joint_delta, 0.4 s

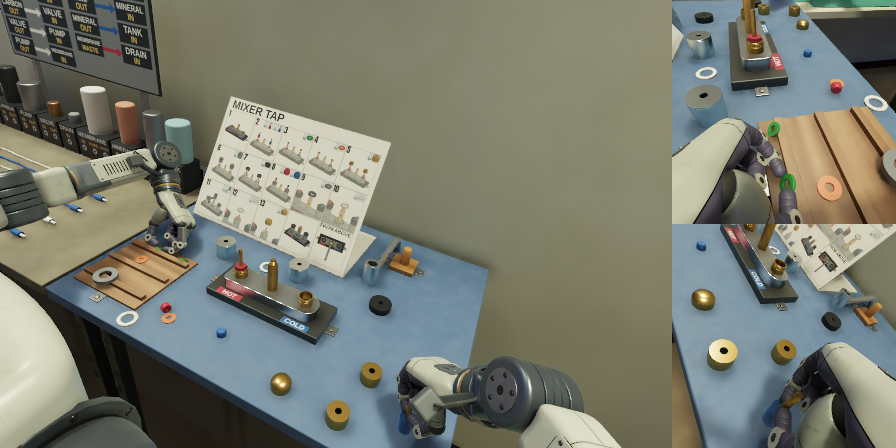R joints 46 94 -58 124 103 -44 -15, 400 -321 57, -10 10 -99, 76 65 -1, 0, tips 18 37 106, 19 55 108, 7 43 65, -10 41 58, -21 41 53. L joints 66 36 -60 46 106 -110 -60, 532 298 8, -60 4 -80, -7 99 10, 6, tips 18 -32 107, 18 -60 108, 6 -45 63, -10 -43 56, -22 -42 51. Torso joints 640. Base. Camera 38 -308 576, 79 31 -53, 43 -89 12

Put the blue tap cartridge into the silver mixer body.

R604295506496326367736500t501506498i501494497m500501497r499501498l500501498 L499502501503501501501494t500495498i501508496m500500500r500500501l500500500 B500500500
